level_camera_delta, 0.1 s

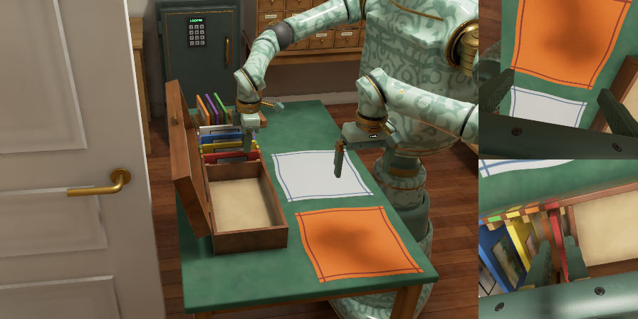R 24 728 1169, -3 100 0, 17 0 -99, 19. L 295 639 924, 0 100 1, -99 1 -17, 110. Base. Camera 1657, 0 55 83, 100 0 0

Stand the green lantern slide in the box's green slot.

R493467526500486500500 L500500500 B500500500
